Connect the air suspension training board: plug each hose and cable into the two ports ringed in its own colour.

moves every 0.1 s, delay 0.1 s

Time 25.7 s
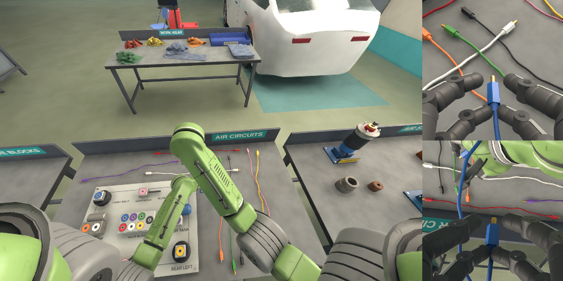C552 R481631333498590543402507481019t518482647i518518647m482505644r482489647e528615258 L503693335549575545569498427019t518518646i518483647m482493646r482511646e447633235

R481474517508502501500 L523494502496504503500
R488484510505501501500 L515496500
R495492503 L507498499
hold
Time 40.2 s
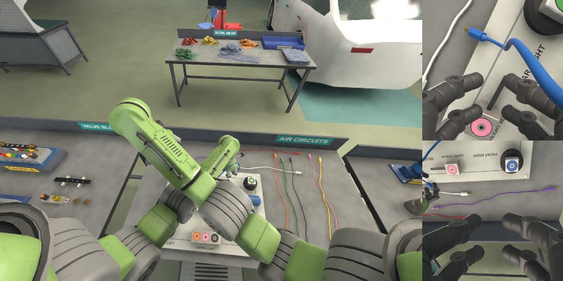C552 R459624335513593533402508515019t518482647i518518647m482517647r482483647e507595270 L524696348510599504534500406019t518518646i518483647m482482647r482518646e477618282

hold
hold
L499498498
hold
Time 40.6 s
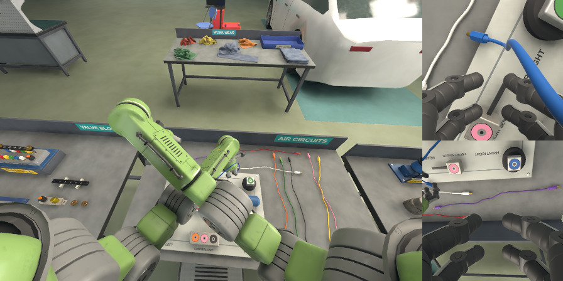C553 R459624335513594533401508515019t518482647i518518647m482517647r482483647e506594269 L524696347510599504534500406019t518518646i518483647m482482647r482518646e476618281

hold
hold
hold
hold
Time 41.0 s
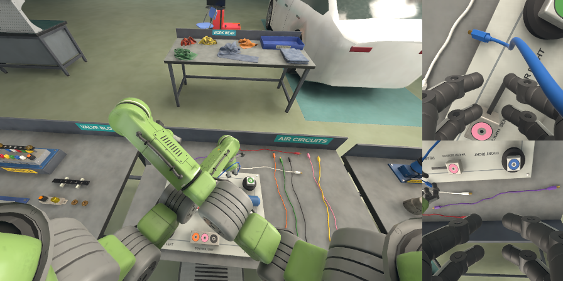C553 R459624335513594533401508515019t518482647i518518647m482517647r482483647e506594270 L524696348510599504534500406019t518518646i518483647m482482647r482518646e476618282

hold
L506500506502499496500
L512502515504498491500
L519507524505497487500
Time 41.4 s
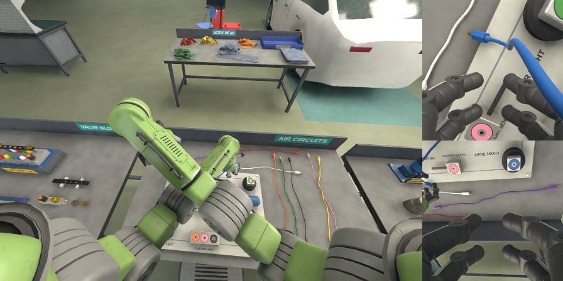C552 R459624335513593533401508515019t518482647i518518647m482517647r482483647e507595270 L525696349512599505535500406019t518518646i518483647m482482647r482518646e476618282

L523511527506496485500
L517515520505497488500
L508516509503498494500
L502510501
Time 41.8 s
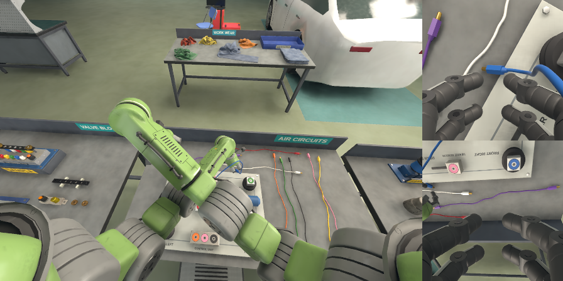C553 R459624335513594533401508515019t518482647i518518647m482517647r482483647e506594269 L533701359530595512539500408019t518518646i518483647m482482647r482518646e476620287

hold
L500500498
hold
hold
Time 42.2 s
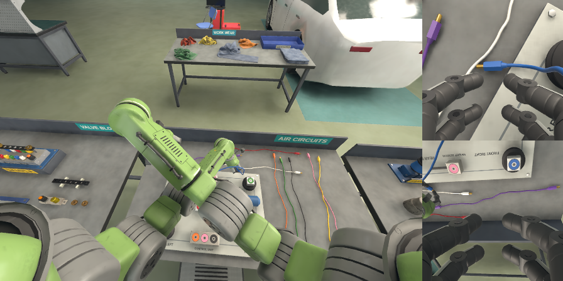C553 R459624335513594533401508515019t518482647i518518647m482517647r482483647e506595270 L533704359531594514540500408019t518518646i518483647m482482647r482518646e477621287

R507497502501500500500 L495500507500498500500
R514494504502499500500 L488501515500495500500
R522490507504498500500 L479503522500490499500
R528488509505498499500 L471505524501484499500
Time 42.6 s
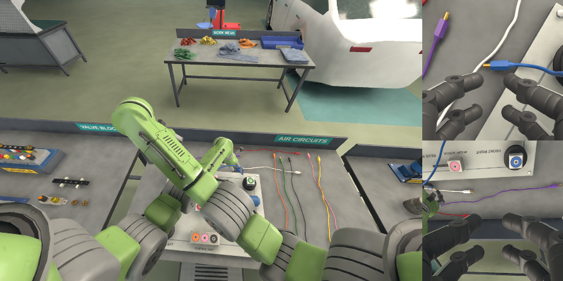C553 R462623336513593534401508515019t518482647i518518647m482517647r482483647e508595269 L531704363531594515542500409019t518518646i518483647m482482647r482518646e477620289

R527488508505498499500 L467505522501479499500
R521490506504498499500 L466505515501476499500
R512494503 L466505510502474499500
R505497500 L467506505503474499500
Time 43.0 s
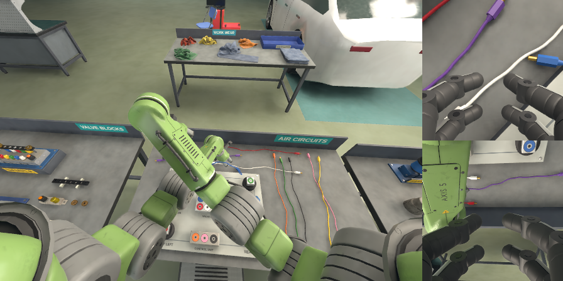C553 R472618340512591541401508512019t518482647i518518647m482517647r482483647e513598268 L518706372527593523566499425019t518518646i518483647m482482647r482518646e471621291

R501499499 L471506502503475499500
L475505500502478499500
L482503500502484500500
L489502500501490500500
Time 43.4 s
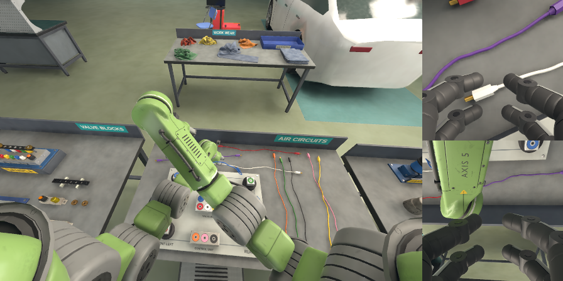C553 R473617341512590541401508512019t518482647i518518647m482517647r482483647e514598268 L505709374519592534588500452019t518518646i518483647m482482647r482518646e467625285

L495501499501495500500
hold
hold
hold
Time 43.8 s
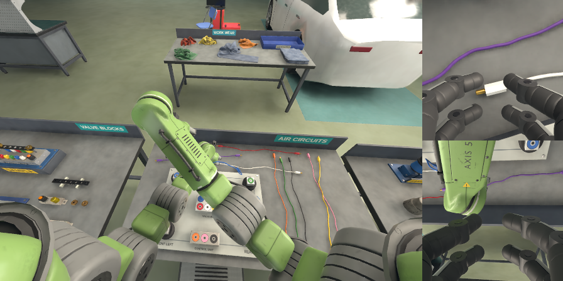C553 R473618341512590541401508512019t518482647i518518647m482517647r482483647e514598268 L502710374516592537592500461019t518518646i518483647m482482647r482518646e466626283

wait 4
R500499498
hold
hold
hold
B501497498
B502489494
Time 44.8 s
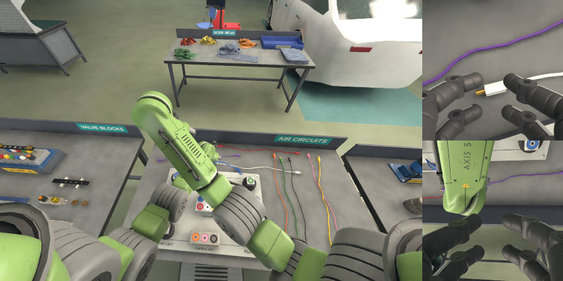C553 R473617340512590541401508512019t518482647i518518647m482517647r482483647e514598268 L502710375516592537592500461019t518518646i518483647m482482647r482518646e466626284

B505477487
B507464481
B509453475
B510445471
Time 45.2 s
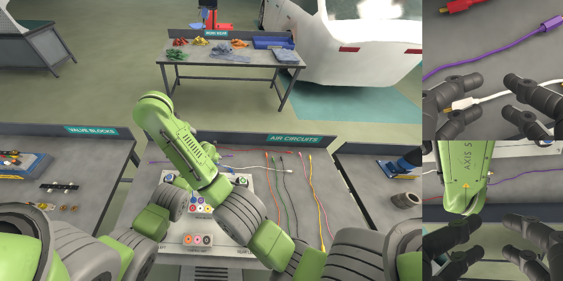C552 R475618341513590541401509512019t518482647i518518647m482517647r482483647e515598268 L505710375516591537592499461019t518518646i518483647m482482647r482518646e467626284

B512440467
B512438466
B511439467
B510444469
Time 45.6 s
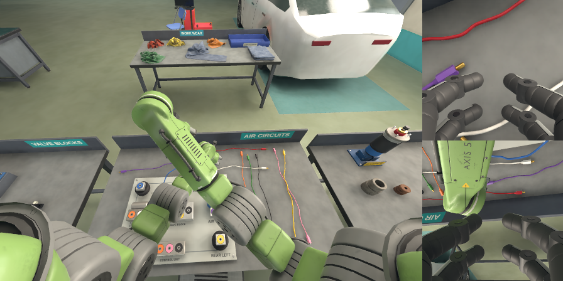C553 R473617340512590541401508512019t518482647i518518647m482517647r482483647e510598267 L502710374516592537592500461019t518518646i518483647m482482647r482518646e461626282

L498498498500500500500 B509450472
B508458477
B506469483
B504481489
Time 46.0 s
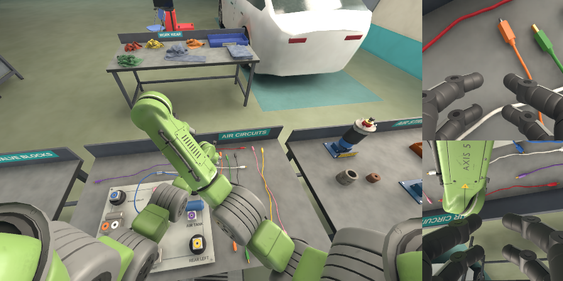C553 R472617340512590541401508512019t518482647i518518647m482517647r482483647e510598267 L501710374515592537592501461019t518518646i518483647m482482647r482518646e462625283

hold
hold
hold
hold
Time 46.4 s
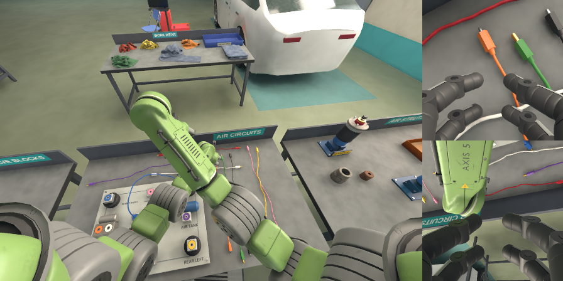C553 R472617340512590541401508512019t518482647i518518647m482517647r482483647e513598268 L501710374515592537592500461019t518518646i518483647m482482647r482518646e465626283

hold
R506500500
hold
hold
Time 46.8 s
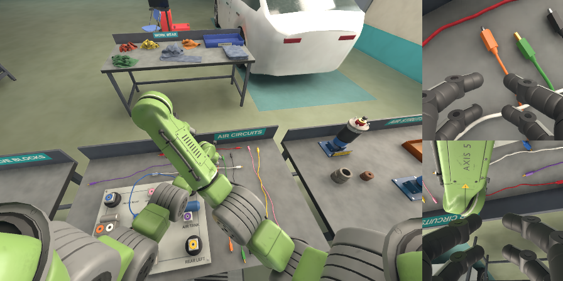C553 R473618341512590541401508512019t518482647i518518647m482517647r482483647e514598268 L502710375516592537592500461019t518518646i518483647m482482647r482518646e466625284

hold
hold
R508501498 L491499496500496500500
R520502497501499500500 L483499494499492500500
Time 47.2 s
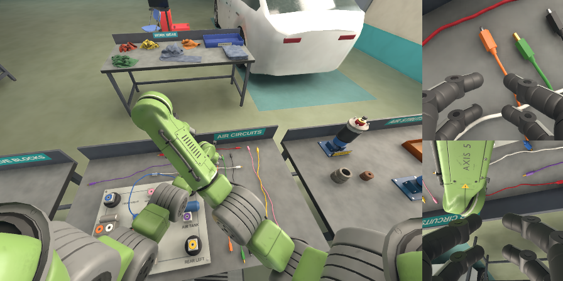C553 R473618340512590541401508512019t518482647i518518647m482517647r482483647e514598268 L502710375515592537592500461019t518518646i518483647m482482647r482518646e466625284

R536504496e521517491 L472499490497486501500
R548506495502499500500e526524488 L462499487496481501500
R554508495502498499500e529526487 L457499484496479501500e492502492
R554508494502498499500 L454499484496478501500e487501486
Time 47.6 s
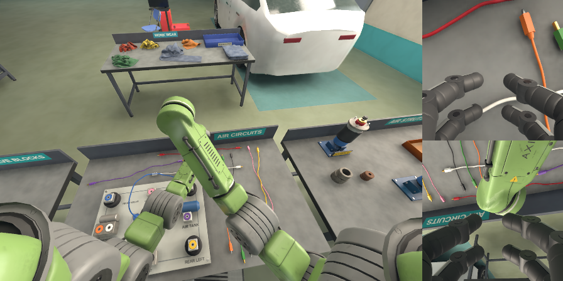C553 R489619339511589544401508510019t518482647i518518647m482517647r482483647e522604264 L488709370507593535598499482019t518518646i518483647m482482647r482518646e462626279

R553508494501499499500 L454498484496478501500
R552509494501499499500 L454500482496478500500
R552509494501498499500 L454498483496478500500
R553510494 L454499483496478500500
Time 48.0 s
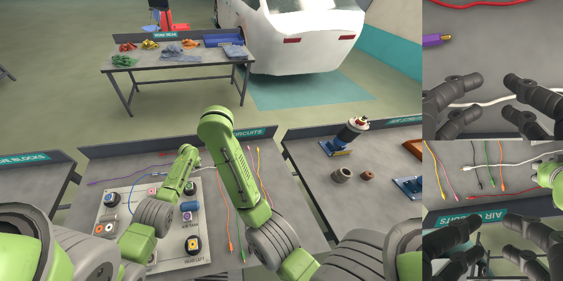C553 R510623337510588546401508507019t518482647i518518647m482517647r482483647e535613257 L468709364496595530599499514019t518518646i518483647m482482647r482518646e456627273

R549510494500499499500 L458499484496480500500
R544509494500499499500 L463499485496482499500
R531507495 L473499489497487499500
R519504496 L482499493498491500500
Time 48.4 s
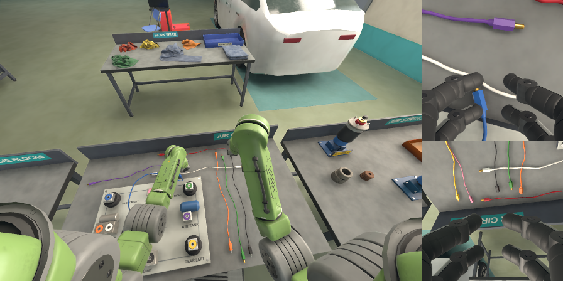C552 R530627335509588546400508505019t518482647i518518647m482517647r482483647e543619250 L451708358491597523591499541019t518518646i518483647m482482647r482518646e452626270

R509502498 L491500496
R503501499500500500500
R500500499 L500499499
hold
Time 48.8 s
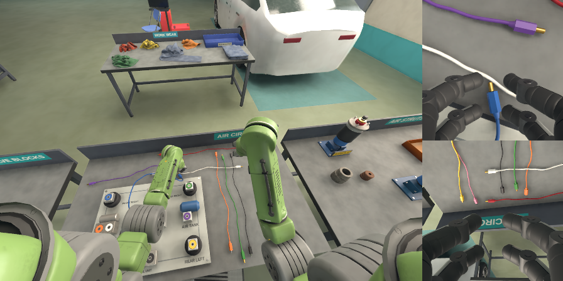C552 R533628335509588546400508505019t518482647i518518647m482517647r482483647e545620248 L448709357489597521589500546019t518518646i518483647m482482647r482518646e451626269

L501499499
L501503498501497500500
L501509498501493500500
L501516497500491500500
L502521498500490500500
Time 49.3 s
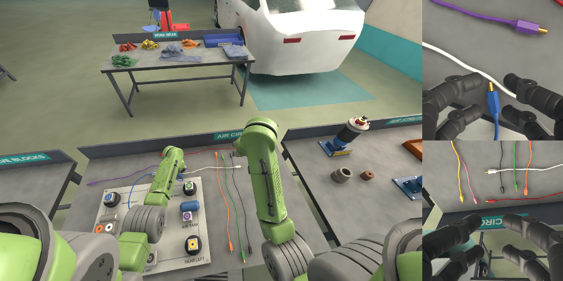C552 R533628335509588546400508505019t518482647i518518647m482517647r482483647e544620248 L448710356488597521587500550019t518518646i518483647m482482647r482518646e451626269

L501519498
L501514499
L500507499
hold
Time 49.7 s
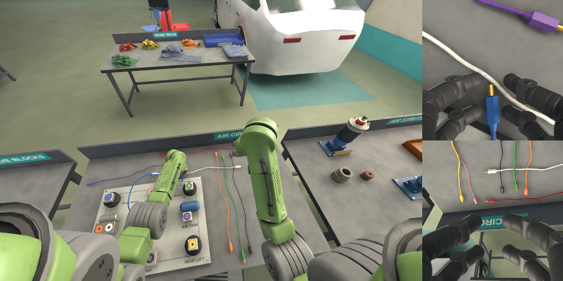C553 R533628335509588546400508505019t518482647i518518647m482517647r482483647e544620247 L449718356486597520582500557019t518518646i518483647m482482647r482518646e451628272

hold
Lm500508500r500491500
Lm500519495r500485497
Lm500519495
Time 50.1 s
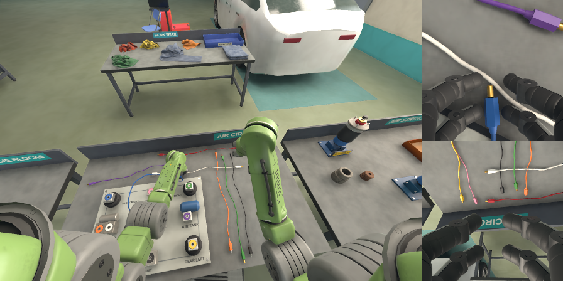C552 R533628335509588546400508505019t518482647i518518647m482517647r482483647e545620248 L449719356486597520582500557019t518518646i518483647m482483647r482517647e452628272

Lm500521492r500483494
Lm500522490r500479491
Lm500521490
hold
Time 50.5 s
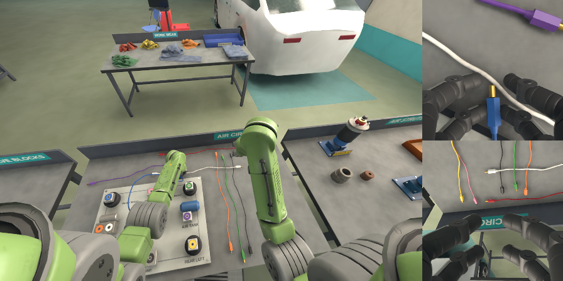C552 R533628335509588546400508505019t518482647i518518647m482517647r482483647e544620248 L449719356486597520582500557019t518518646i518483647m482488647r482513647e452628272

hold
hold
L502490501501502501500
L505481505502507502500
L510478513505517503500
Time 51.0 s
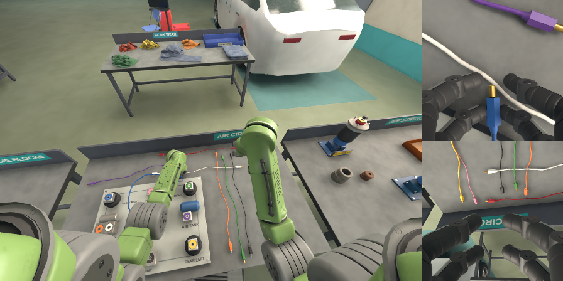C553 R533628335509588546400508505019t518482647i518518647m482517647r482483647e545620247 L449716356486597521583500555019t518518646i518483647m482488647r482513647e452628271

L516483519508526504500
L519489522511531504500
L519495522511533503500
L518500522511533501500
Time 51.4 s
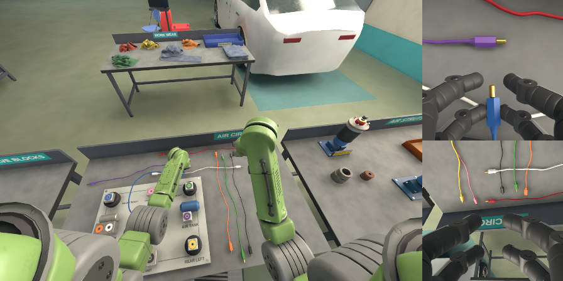C552 R533628335509588546400508505019t518482647i518518647m482517647r482483647e544620248 L456710365492593537598500521019t518518646i518483647m482488647r482513647e452628269

L517503523512532500500
L515508521511530499500
L513512517509526498500
L507515510506516498500
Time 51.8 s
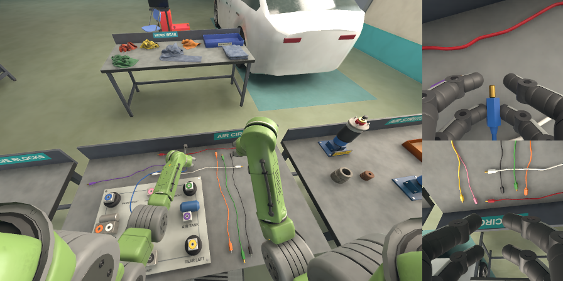C552 R533628335509588546400508505019t518482647i518518647m482517647r482483647e544620248 L464712374511586549597501476019t518518646i518483647m482488647r482513647e451631270

L502516503
L500511499501501499500
hold
hold
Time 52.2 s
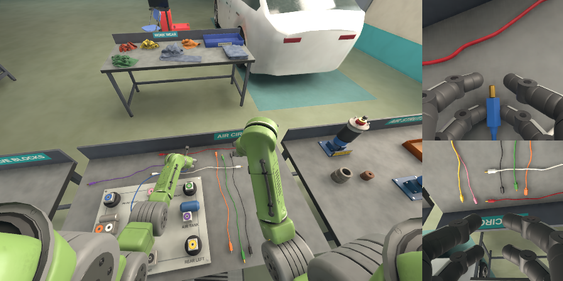C553 R533628334509588546400508505019t518482647i518518647m482517647r482483647e545620247 L465717376518584551594500467019t518518646i518483647m482488647r482513647e451633274

hold
L500500499m500516493r500484494
L500500500m500506498r500494498
Lm500499500r500501500
Lt500502500i500498500m500499500r500501500
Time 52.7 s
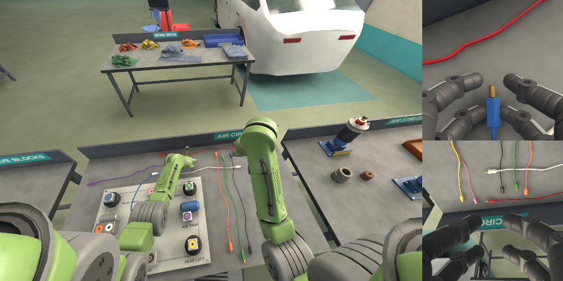C552 R533628335509588546400508505019t518482647i518518647m482517647r482483647e544620248 L465717377518584551594500467019t518518646i518483647m482488647r482513647e451633274

L500498499t500501500i500499500m500499500r500501500
L500496499t500499500
L500493500
L500492499
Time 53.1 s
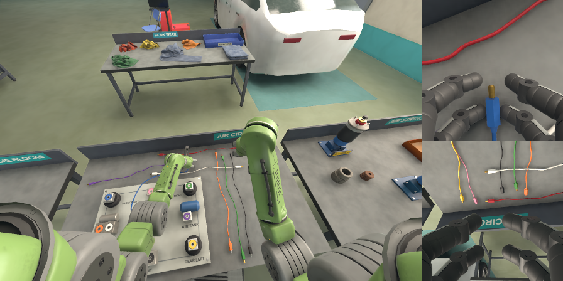C552 R533628335509588546400508505019t518482647i518518647m482517647r482483647e544620248 L465717376518584551594500467021t518519646i518482647m482486647r482515647e451633274

L500494499
hold
Lm500501499
hold
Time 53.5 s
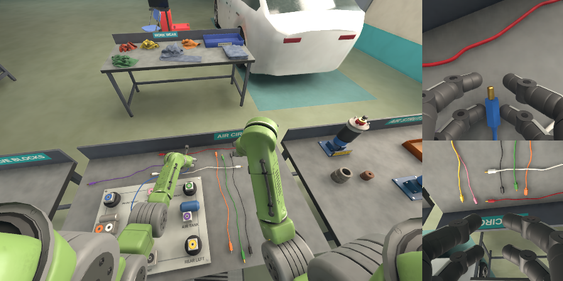C552 R533628335509588546400508505019t518482647i518518647m482517647r482483647e545620248 L465715377518584551594500467019t518517646i518482647m482486647r482515647e451632273

Lr500499499
hold
Lm500501500
L500499500
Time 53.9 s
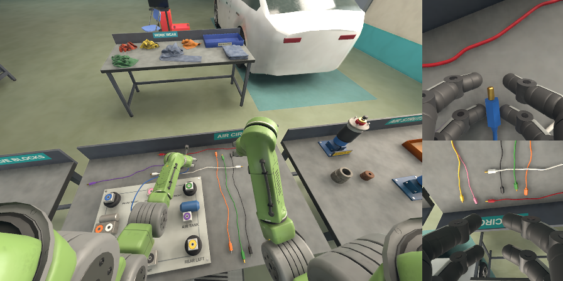C553 R533628335509588546400508505019t518482647i518518647m482517647r482483647e545620247 L465715377518584551594500467019t518517646i518482647m482486647r482515647e450632273

Lr500499500
hold
hold
hold
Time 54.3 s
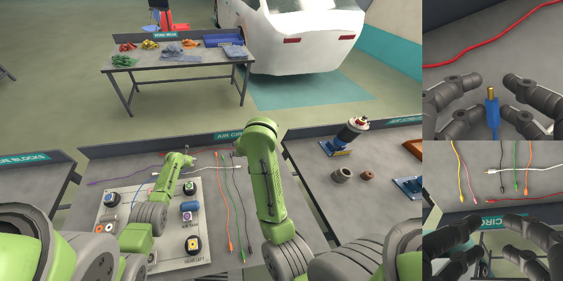C552 R533628335509588546400508505019t518482647i518518647m482517647r482483647e544620247 L465715377518584551594500467019t518517646i518482647m482486647r482515647e450632273

L500504499m500502500
L500508499
L500507498r500498500
L500502499
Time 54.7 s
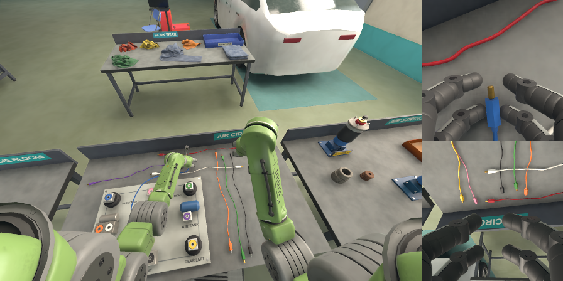C552 R533628335509588546400508505019t518482647i518518647m482517647r482483647e544620248 L465717377518584551594500467019t518517646i518482647m482487647r482515647e451633274

hold
hold
L500501499t500504500i500497500m500497499r500502499
Lr500503499
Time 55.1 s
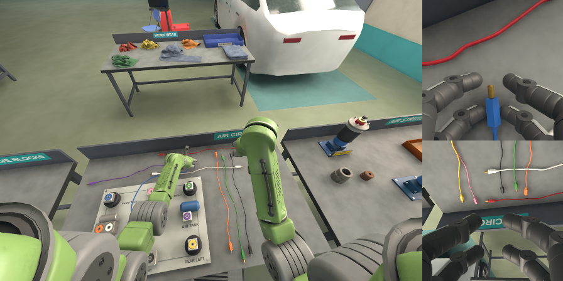C552 R533628335509588546400508505019t518482647i518518647m482517647r482483647e544620248 L465717377518584551594500467020t518517646i518482647m482487647r482515647e450633274

L500501499t500503500i500497500m500496499
Lm500496500r500503500
L500499499r500504501
L500497499m500497501
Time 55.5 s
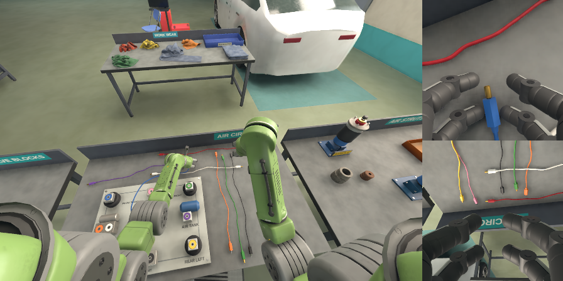C552 R533628335509588546400508505019t518482647i518518647m482517647r482483647e544620248 L465718377518584551594500467026t518521646i518479647m482484646r482516646e451633274

L500494499
L500493500r500502501
L500495500m500496500r500503500
Lm500497500r500502500
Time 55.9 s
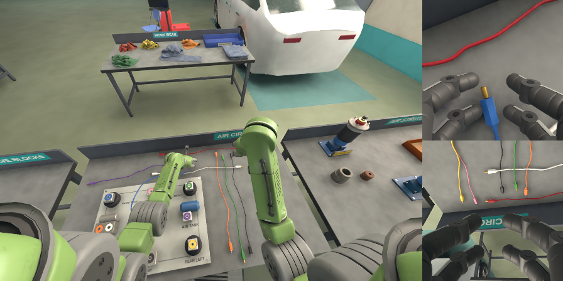C552 R533628335509588546400508505019t518482647i518518647m482517647r482483647e544620247 L465716377518584551594500467026t518521646i518479647m482482647r482520647e451633274

hold
hold
hold
Re499506505 L500497497504497499500t500499500i500502500m500502500r500498500e500499501
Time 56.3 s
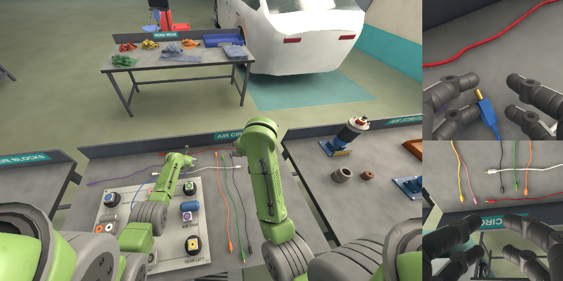C552 R533628335509588546400508505019t518482647i518518647m482517647r482483647e545620247 L465716377518584551594500467026t518521646i518479647m482479647r482521647e450632274

L499496495507495498500t500497499i500506498m500506498r500494498
L499497492511492498500t500484494i500524490m500523490r500476490
L499496491514490497500t500498500i500504499m500504499r500496499
L499496490515489497500t500489496i500516494m500516494r500484494
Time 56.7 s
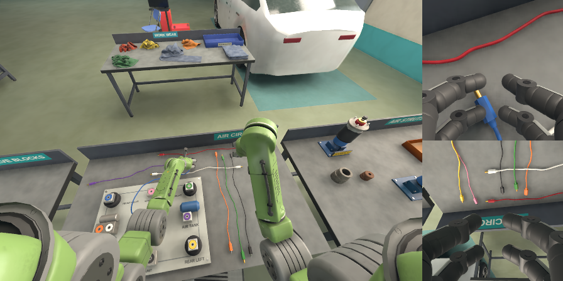C553 R533628334510588546400508505019t518482647i518518647m482517647r482483647e544622248 L464715375515577562597501475005t518512644i518491642m482491642r482509643e451633268

L498497491515489497500t500507503i500489505m500490505r500511505
L498499492515490498500
L499500492513491499500
L501499494510494499500
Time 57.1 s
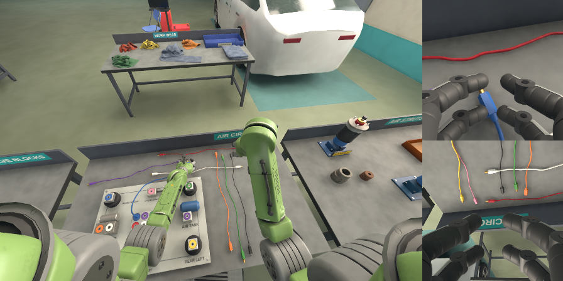C552 R533628335509588546400508505019t518482647i518518647m482517647r482483647e544622249 L463714373507562578600501490015t518516646i518486646m482486646r482515646e451637258

L501499496507496499500
hold
hold
hold
